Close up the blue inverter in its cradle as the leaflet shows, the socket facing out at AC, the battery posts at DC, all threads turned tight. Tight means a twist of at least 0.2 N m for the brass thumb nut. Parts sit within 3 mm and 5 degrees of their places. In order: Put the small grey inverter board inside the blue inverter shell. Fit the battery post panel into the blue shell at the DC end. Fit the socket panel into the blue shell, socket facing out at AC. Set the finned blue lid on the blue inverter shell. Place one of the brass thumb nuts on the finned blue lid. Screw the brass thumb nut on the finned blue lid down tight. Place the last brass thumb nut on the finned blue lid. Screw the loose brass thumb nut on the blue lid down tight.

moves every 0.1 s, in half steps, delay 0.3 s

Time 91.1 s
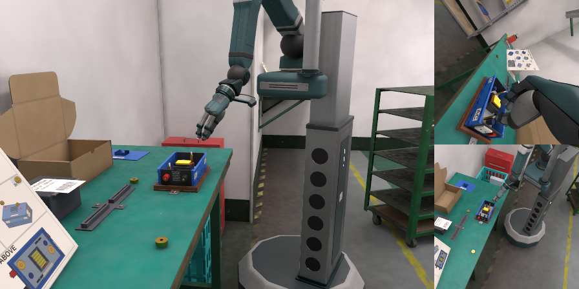C515 R495568512462592498462482409018t515530624i521563626m504563626e540438559

hold
hold
hold
hold
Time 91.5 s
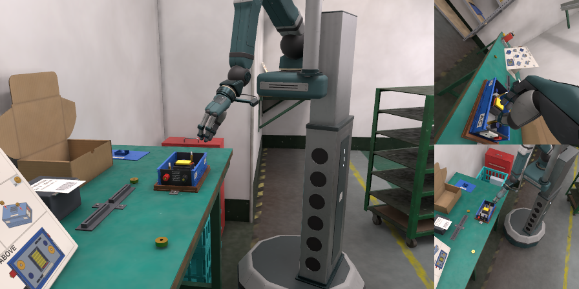C515 R497568510466594496458481411018t515530624i521563626m504563626e540439558

hold
R500500503
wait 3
Rt500499501i500503501m500499499
Rt499489502i499514502m501491492
Rt500474502i497529502m501481474
Rt500465499i495534498m502484461
Rt500468496i495528495m501491463
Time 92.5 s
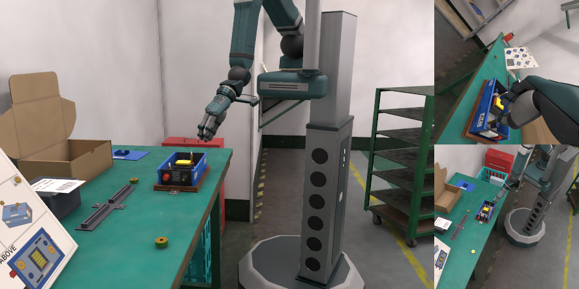C515 R497568510466594496458481411018t515530625i521563626m504562625e540439558

Rt500480496
Ri499509497m500499491
Rm500500495
Rm500501496
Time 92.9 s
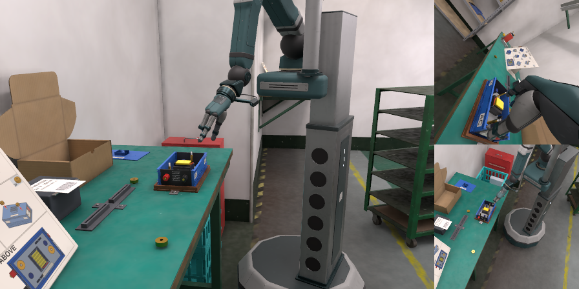C515 R497568510466594496458481411058t515497625i516597626m506543586e540439558

hold
B500500497
B499500488
B499500476
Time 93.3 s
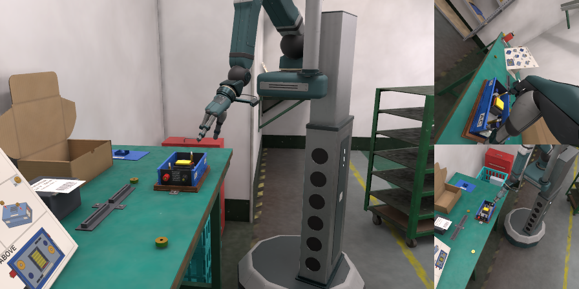C515 R497568510466594496458481411071t515488623i515603625m506543575e540439558

B498500464
R499500501 B498500454
R499500501 B497500445
B497500437
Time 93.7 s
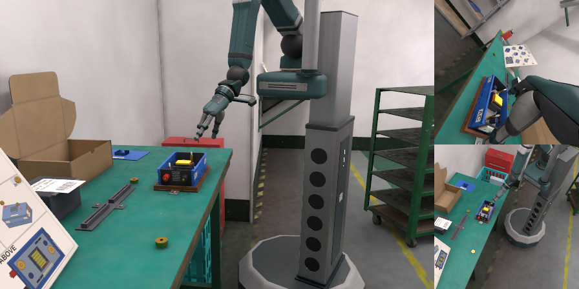C515 R494568514466594497455481413071t515488623i515603625m506544574e539439560

R500498503 B497500430
B497500426
B496500423
B496500423
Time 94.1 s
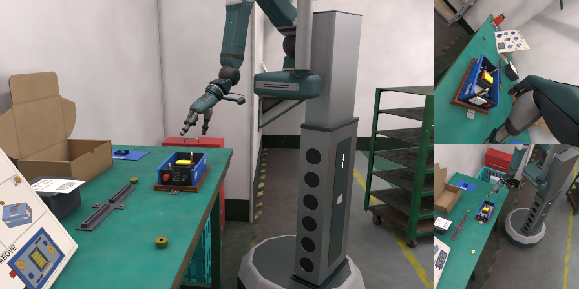C515 R483568531466594503441481421071t515488623i515603625m506544574e535439569

R500500500500502500500 B496500424
B496500426
R500500500500500500500 B497500430
B497500437
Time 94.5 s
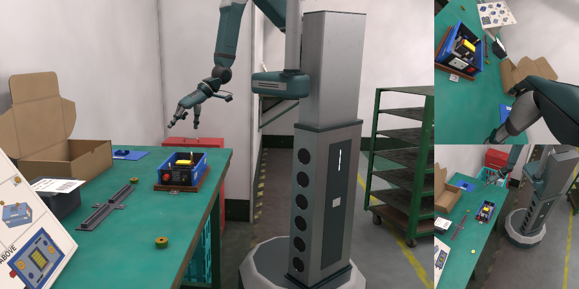C515 R472568557467594510425481437071t515488623i515603625m506544574e532439582

B497500446
B498500455
B498500464
R500500500 B499500476
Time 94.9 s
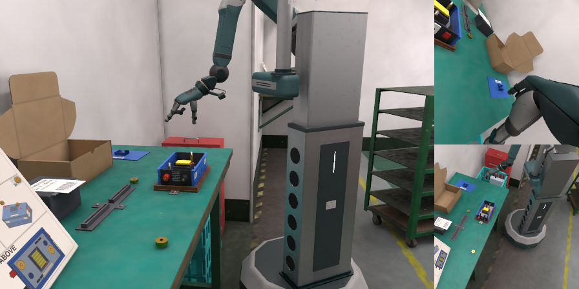C515 R468568583471594517413481454071t515488623i515603625m506544574e532439595

B499500488
R500500497
hold
hold
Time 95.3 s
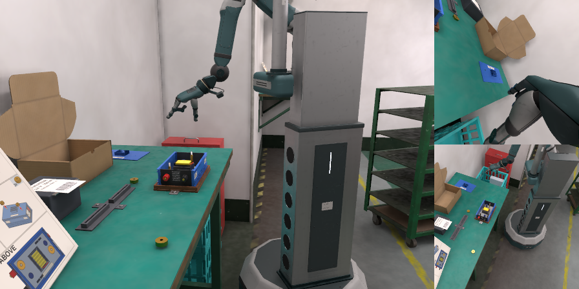C515 R468568597473594520408481465071t515487623i515604624m506544574e533439602

hold
R500500500500500500500
Rt501503501i500497501
R492500497497502500500t501517502i500487501
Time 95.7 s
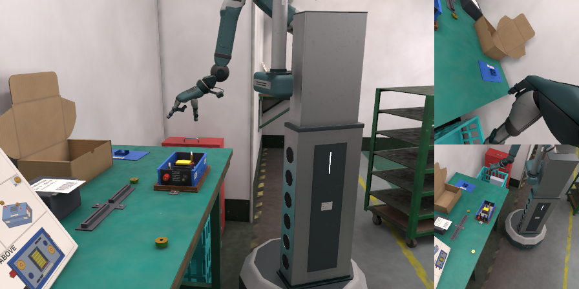C515 R468568597473594520408481465071t515488623i515604624m506544574e533439602

R478498491493506498500
R459498483486510497500t500513500i500490499
R445500477482514495500t499509499i499492499
R433500473478516494500t500503500i500496500
R424498467476518495500t500502500
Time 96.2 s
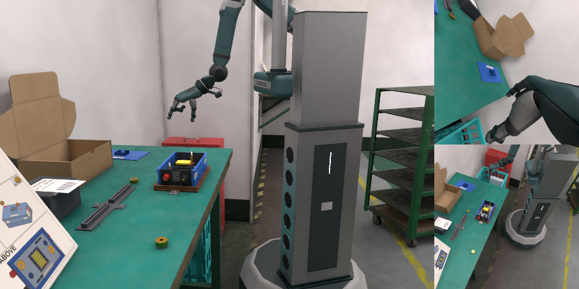C515 R466568596473595518408480467053t516501625i515592626m506544574e532439601

R423498463473518495500t500502500i500498500
R423498460473520495500i500498500
R423500460475520494500
R423500460475520494500
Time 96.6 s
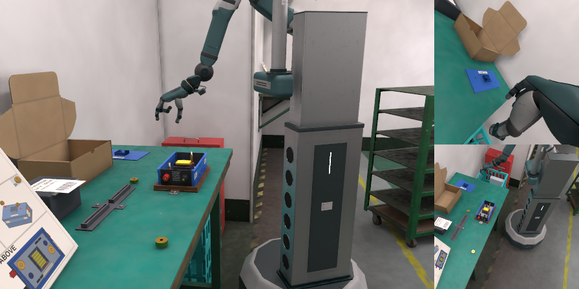C515 R452568590479598505404481481043t516507624i515586625m506544574e529443600

R423506457475520494500
R423512457475520494500
R426524457476520495500
R430536456476520495500
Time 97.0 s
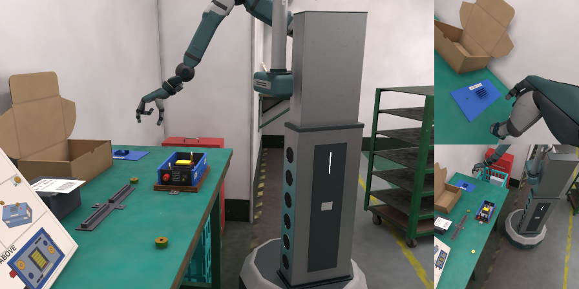C515 R435568580484598489401484500040t515509624i515584625m506544574e523451597

R442546462479516495500
R455552471486512497500
R475548482492508500500
R492540494
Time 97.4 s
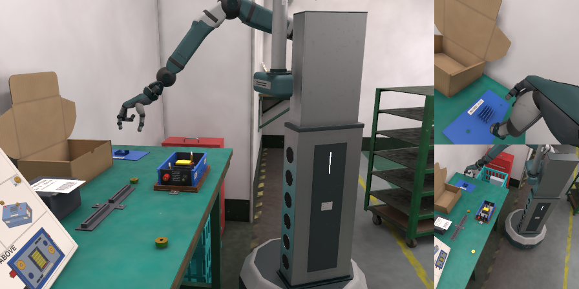C515 R419573570487595473402491517040t515509624i515584625m506544574e516465593

R500526500
R501512501
hold
R501500501500500500500
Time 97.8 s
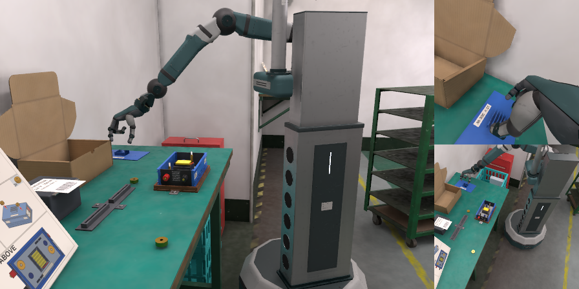C515 R412583565487593466403495524040t515509624i515584625m506544574e512478591

hold
R501508501
R500520503
R501528504
R501528501
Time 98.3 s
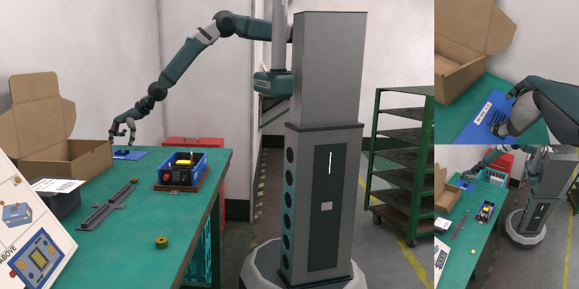C515 R413585565487593466403495524040t515509624i515584625m506544574e512479591

R501526501
R501522501
R501516501
hold
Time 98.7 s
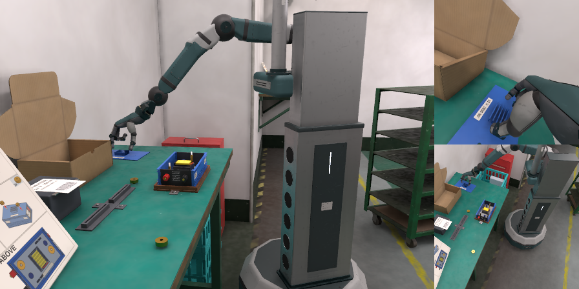C515 R413590565487593467403495524040t515509624i515584625m506544574e511483591

hold
hold
Rt500505500i500495500
hold
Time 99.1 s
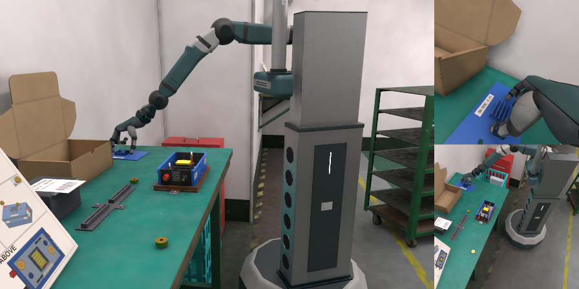C515 R413593566487593467403495524040t515509624i515584625m506544574e511486591

Ri500495500
Rt500504500i500495500
R499502501t499504500i500495500
Rt499504500i500495500
Rt499504500i500495500
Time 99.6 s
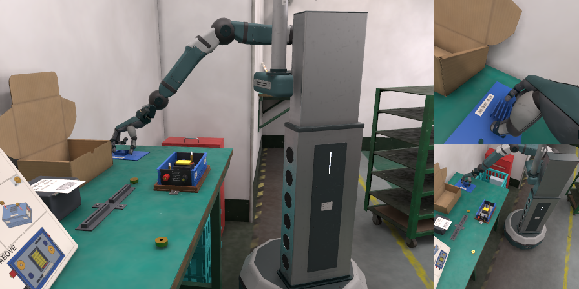C515 R413593565487593467403495524034t516512624i515579625m506544574e511486591

Rt499505500i499500500
Ri500501500
Rt499505500
Rt499505500
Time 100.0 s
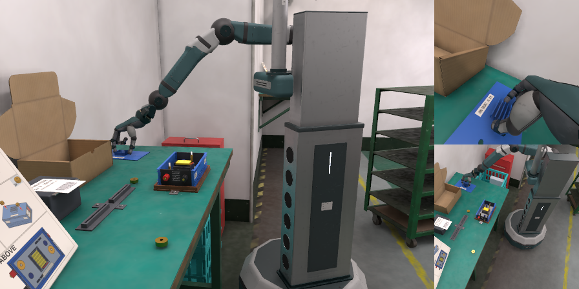C515 R413593565487593467403495524029t516515624i515575626m506544574e511486591

hold
Ri500496500
Rt500508499i501490499m500500498
Rt500514497i501486497m500500497
Rt500514497i501486497m500500497
Rt500516497i501485497m500500497
Rt500515497m500500497
Rm500500497
Rm500500497
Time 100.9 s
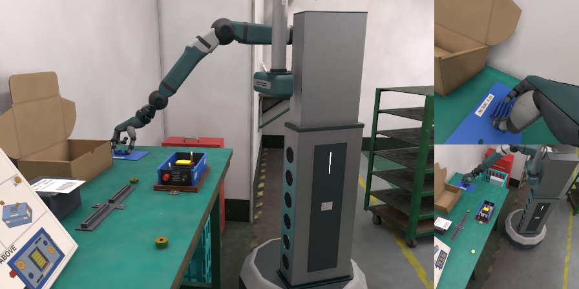C515 R413594565487593467403495524024t516519624i515573625m506544571e511486591

hold
Rm500500497
hold
R501502501m500500497
R504504499501498499500
R507504499504496499500
R511504497507492499500m500501499
